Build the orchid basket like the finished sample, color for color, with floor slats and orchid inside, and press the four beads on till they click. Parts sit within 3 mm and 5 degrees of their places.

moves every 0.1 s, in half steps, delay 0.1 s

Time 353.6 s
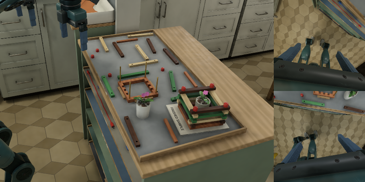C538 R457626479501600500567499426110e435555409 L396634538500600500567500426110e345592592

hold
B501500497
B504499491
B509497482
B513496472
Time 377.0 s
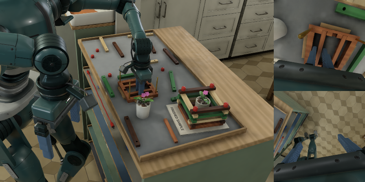C538 R467626367500600499468499405110e396555352 L516690494500600500465500594019e497621566

L500492500
L501480498
L504458491500506500500
L510436480500518500500
L520422460500536500500
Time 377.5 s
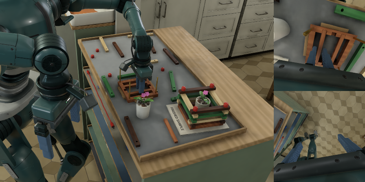C538 R467626367500600499468499405110e396555352 L516684493500600500468500595019e498618565

L530422441500554500500
L536438428500564500503
L539462421500570500500e542484420
L540482419500574500500e537488416
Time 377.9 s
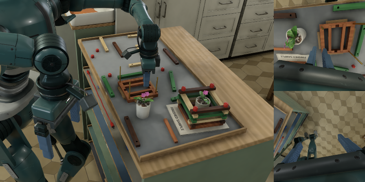C538 R467626367500600499468499405110e396555352 L522670482500600500502500600021e504615556

L540494419500574500500e531492415
L541500422500572500500
L542502420500574500500
L542506420499574497500
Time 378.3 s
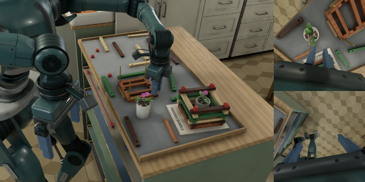C538 R467626367500600499468499405110e396555352 L532667462499600500560500580022e512613532

L540518419499574497500
L537536426500568500500
L533554438500558500500
L524566456499542497500
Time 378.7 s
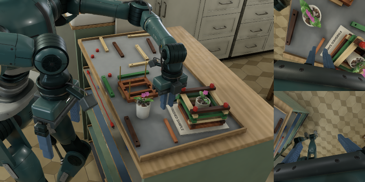C538 R467626367500600499468499405110e396555352 L540673446499600501592501540022e512615513

L514568475499524497500
L507556492498510499500
L503540499
L500522500
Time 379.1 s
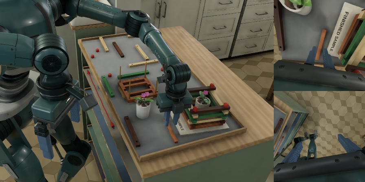C538 R467626367500600499468499405110e396555352 L542684441500600500597500524022e511619508

hold
hold
hold
L500514500
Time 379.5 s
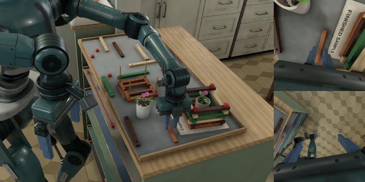C538 R467626367500600499468499405110e396555352 L542687441500600500597500524022e510621508

L500528500
L500526500
L502512501
hold
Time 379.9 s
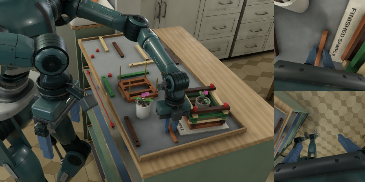C538 R467626367500600499468499405110e396555352 L543692441500600500597500524022e510623507

L500500500
L500500500500500500478
hold
hold
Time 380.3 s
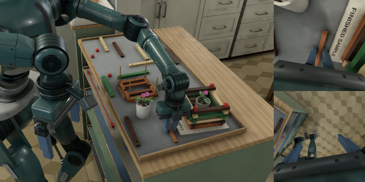C538 R467626367500600499468499405110e396555352 L543692441500600500597500524015e510623507

hold
hold
hold
L497484503500502500500
L495464509500506500500
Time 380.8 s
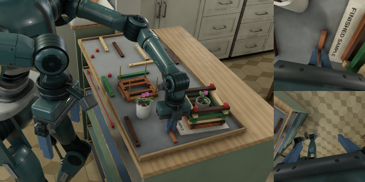C538 R467626367500600499468499405110e396555352 L542691441500600500597500524011e510623507

L487446527500518500500
L476436546502532501500
L470428561502542501500
L468430567502546501500
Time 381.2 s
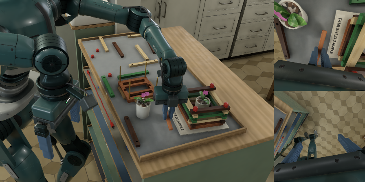C538 R467626367500600499468499405110e396555352 L539679448501600500600499507011e512618516

L467430569501548503500
L464432570501550503500
L464446570499550502500
L464464570499550502500
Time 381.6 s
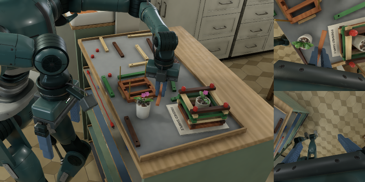C538 R467626367500600499468499405110e396555352 L532664463501600500596499471011e512610534

L467482569502548501500
L467494569502548501500
L467500569502548501500
L467502569501548503500
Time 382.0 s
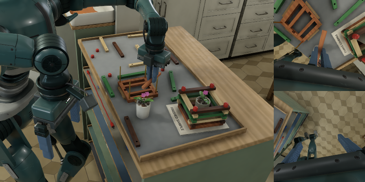C538 R467626367500600499468499405110e396555352 L525661478501600500579499439011e508608550

L465510568501548503500
L465522568502548501500
L468538567500546500500
L472554560500542500500
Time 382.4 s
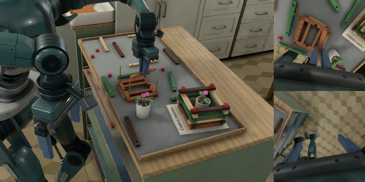C538 R467626367500600499468499405110e396555352 L517666495500600500549500413011e498609568

L480562541502530501500
L489562524502516501500
L496562509500506500500e494514504
L499558502e501510496
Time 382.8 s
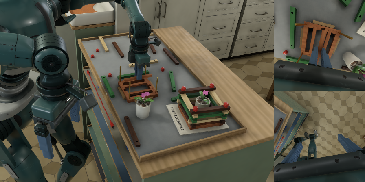C538 R467626367500600499468499405110e396555352 L514679501500600500535500406011e493612572

L500546500e502514494
L500532500e501510496
L500516500e501504498
hold
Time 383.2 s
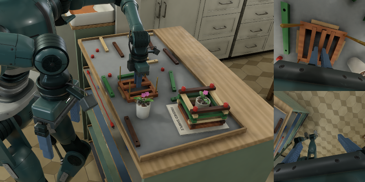C538 R467626367500600499468499405110e396555352 L514686501500600500535500406011e494614572

hold
hold
L502498501488500493500
L504498500477500487500
L504498501473500485500
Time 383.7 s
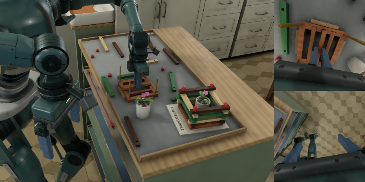C538 R468626367500600499468499405110e396555352 L514686501504600494535493407011e490614576

L502500501475500486500
L500504500486502492500
L500508500
L498506499500500500500
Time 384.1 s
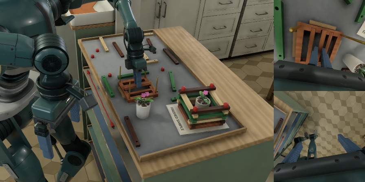C538 R467626367500600499468499405110e396555352 L514687501511597480534478408011e485613581

L494502498
L496502499499500504500
L498504499497500507500
L498504499
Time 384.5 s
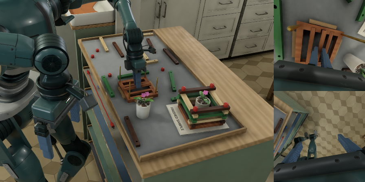C538 R467626367500600499468499405110e396555352 L514688501509597480534478409011e485613580

L497502501
L499500504
L498500506502500501500
L499502504507500503500
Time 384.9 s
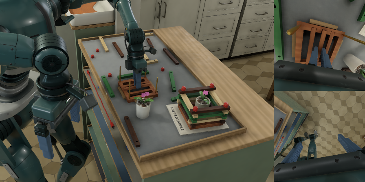C538 R467626367500600499468499405110e396555352 L514688501508597479534478409011e485613581

L499504502517500507500
L499508502526500510500
L502512501528500511500
L502512501521500508500
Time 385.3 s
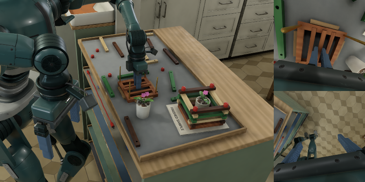C538 R467626367500600499468499405110e396555352 L514688501504599490535489407011e489615576

L503506499509500504500
L501502498504500501500
hold
hold
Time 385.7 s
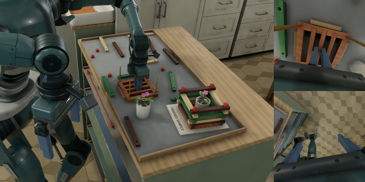C538 R467626367500600499468499405110e396555352 L514690501500600500535500406011e494616571

hold
L500500500498500499510
L500500500500500500508
hold
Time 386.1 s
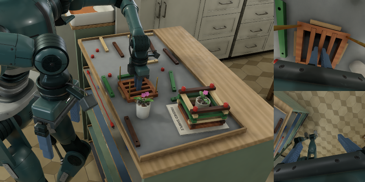C538 R467626367500600499468499405110e396555352 L514690501500600500535500406020e494616571

hold
L500492500
L500482500
L500466500
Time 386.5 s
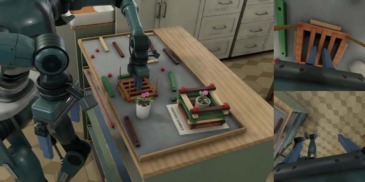C538 R467626367500600499468499405110e396555352 L514689501500600500535500406019e494615571

L500448500
L506436511500494500500
L515432527500482500500
L528432545498470499507
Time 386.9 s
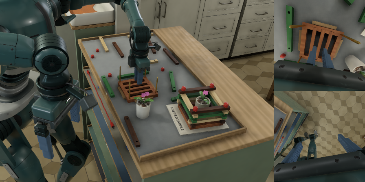C538 R467626367500600499468499405110e396555352 L515679502500600500537500407019e493612573

L536434561500462500500
L541444572500456500500
L544458575500454500500
L544476575500452500500
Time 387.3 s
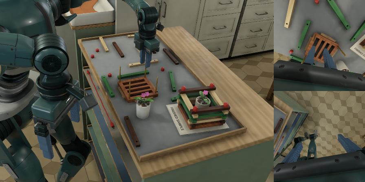C538 R467626367500600499468499405110e396555352 L522665514500600500560500420026e486607580

L542492574500454500500
L544500575500454500500
L544502575502454501500
L543508572502454501500
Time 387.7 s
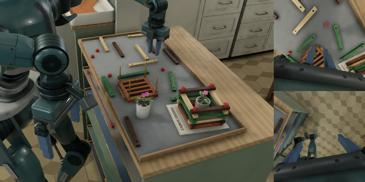C538 R467626367500600499468499405110e396555352 L532662530500600500584500446026e480606585

L544518575501454498500
L544534575501454498500
L544548575500454500500
L544556575500454500500e508506495
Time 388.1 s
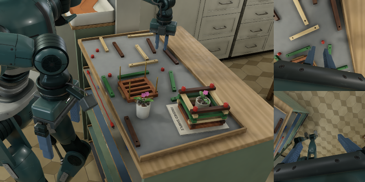C538 R467626367500600499468499405110e396555352 L541666546500600500598500478026e478606587

L544560575501454498500e514506491
L544558573501454498500e520508486
L541556572501456498500
L537544559501462498500
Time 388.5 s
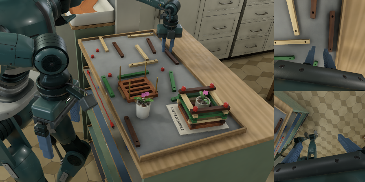C538 R467626367500600499468499405110e396555352 L552680564500600500598500518026e482609583

L526532544503472499500
L516516525501484498500
L507506509500494500500
hold
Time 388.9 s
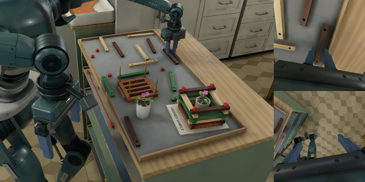C538 R467626367500600499468499405110e396555352 L557686572500600500594500535026e485610581

hold
hold
L500518500
L500534500
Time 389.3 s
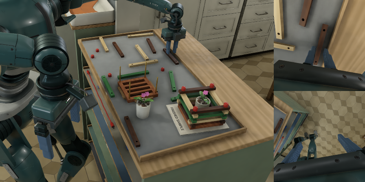C538 R467626367500600499468499405110e396555352 L557687573500600500594500535026e485611580

L500530500
L499514502
L500504500
hold
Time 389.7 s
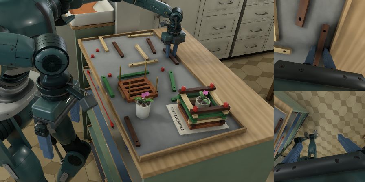C538 R467626367500600499468499405110e396555352 L557692573500600500594500535026e486612580

hold
L500500500500500500474
hold
hold
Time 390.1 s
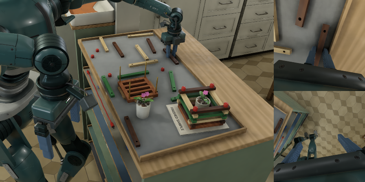C538 R467626367500600499468499405110e396555352 L557692573500600500594500535018e486613580

hold
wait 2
L498492499
L497480497
L489462485
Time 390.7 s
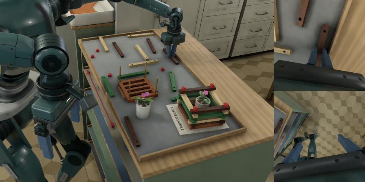C538 R467626367500600499468499405110e396555352 L557691573500600500594500535015e486612580

L477446470
L464438449
L454436435
L449436427
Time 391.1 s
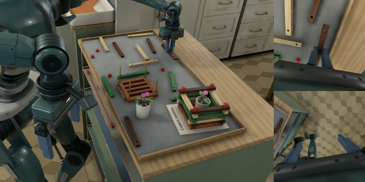C538 R467626367500600499468499405110e396555352 L551679564500600500594500535015e479607586

L447438426
L447448426
L445460425
L447478426
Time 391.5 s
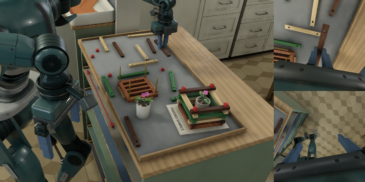C538 R467626367500600499468499405110e396555352 L541668551500600501594499535015e475605588

L447492426
L447500426
L445500425
L445500425
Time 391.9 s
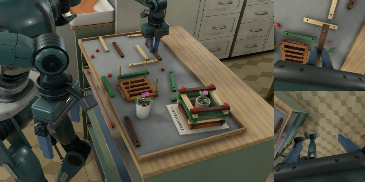C538 R467626367500600499468499405110e396555352 L529665535500600501594500535015e476605588

L447500426e525496486
L449500427e529498481
L447500426
L445502425
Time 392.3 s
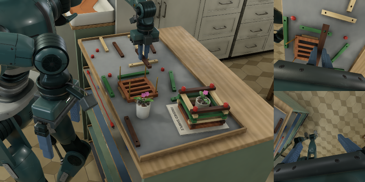C538 R467626367500600499468499405110e396555352 L517664519500600501594500535015e481605585

L449500427
L450500429
L453500434
L463500451
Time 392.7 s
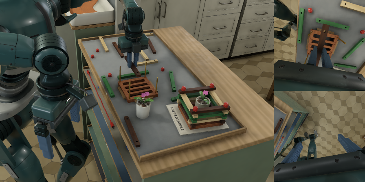C538 R467626367500600499468499405110e396555352 L506665503500600501594500535015e490608577

L477500470
L489500485
hold
hold
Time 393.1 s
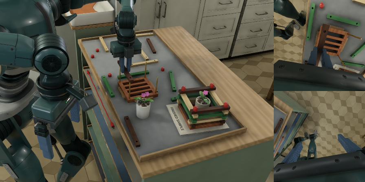C538 R467626367500600499468499405110e396555352 L500665495500600501594500535015e495609571

hold
L501506503
L501510503
L501510503
L500508500
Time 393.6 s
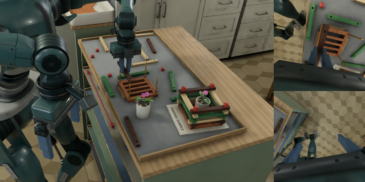C538 R467626367500600499468499405110e396555352 L500666496500600500594500535015e495609571

L500512500
L500514500
hold
L500502500
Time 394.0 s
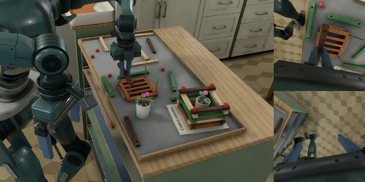C538 R467626367500600499468499405110e396555352 L500668496500600500594500535015e495610571

hold
hold
L500514500e501500498
L500530500e500506500
L500542500e499512502
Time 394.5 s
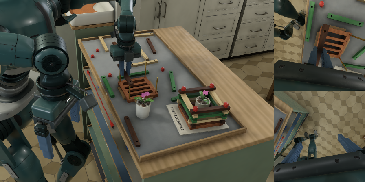C538 R467626367500600499468499405110e396555352 L500670496500600500594500535015e495611571

L500548500e500514500
L500550500
L500550500
L500544500
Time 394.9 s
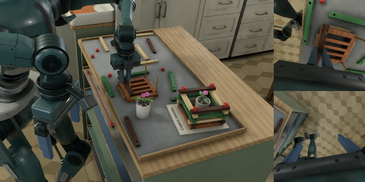C538 R467626367500600499468499405110e396555352 L500681496500600500594500535015e495615570

L500536500
L500522500
L500512500
L499508502500498500500
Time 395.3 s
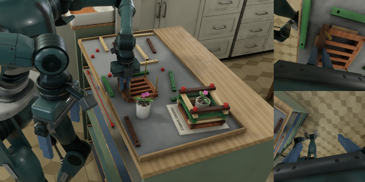C538 R467626367500600499468499405110e396555352 L500687496500600500594500535015e495617570

hold
hold
L500500500500500500500
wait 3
L500500500500500500511
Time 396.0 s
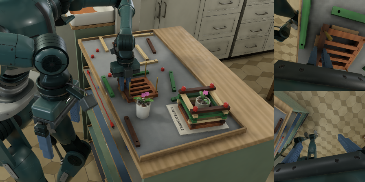C538 R467626367500600499468499405110e396555352 L500687496500600499594500535015e495617570

hold
hold
hold
hold
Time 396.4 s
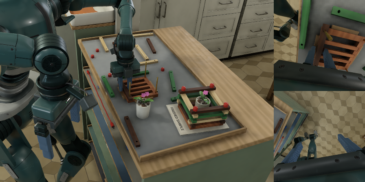C538 R467626367500600499468499405110e396555352 L500687496500600499594500535026e495617570

L500490500
L499476502
L501454498
L502434490
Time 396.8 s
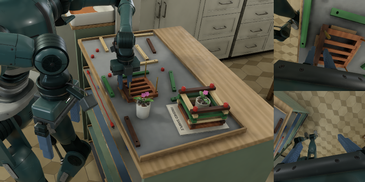C538 R467626367500600499468499405110e396555352 L500684496500600500594500535026e495616570

L503422469
L508420447502502501505
L510432429
L510448418500502500500e550480416
